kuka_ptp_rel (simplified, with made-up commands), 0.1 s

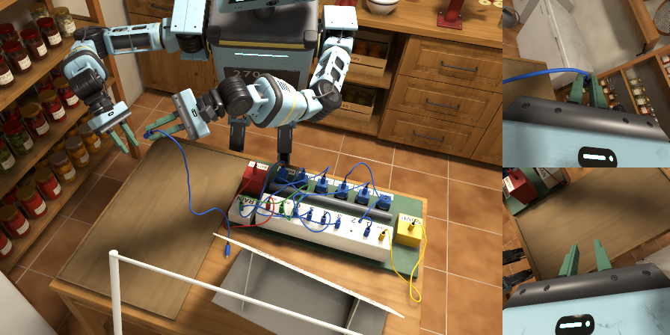R joints 88 83 -55 109 -69 66 -36, 484 -370 179, 34 52 -78, 84 -54 1, 29. L joints 112 -8 -53 56 -104 43 32, 644 -223 390, 41 -88 -24, -60 -46 66, 13. Torso joints 418. Base. Camera 1320 56 1023, -68 -5 -73, -8 100 1

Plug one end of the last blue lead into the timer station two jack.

L: GRIP(0.0)
